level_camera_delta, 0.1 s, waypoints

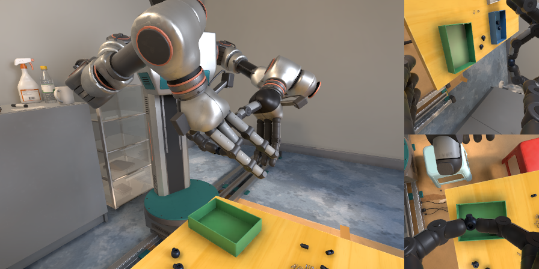R 30 152 403, 33 88 35, 73 0 -68, 9, tips 0 -15 128, 23 101 131, 0 11 129, -23 101 131. L 104 152 477, -48 64 -60, -58 -74 -33, 126, tips 0 75 145, 23 -74 147, 0 -74 147, -23 -74 147. Camera 308, -1 26 96, 100 4 0

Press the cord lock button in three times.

R503537485482500517491t500509495i500502498m500485491r500502498 L531493532500500500500t500500499
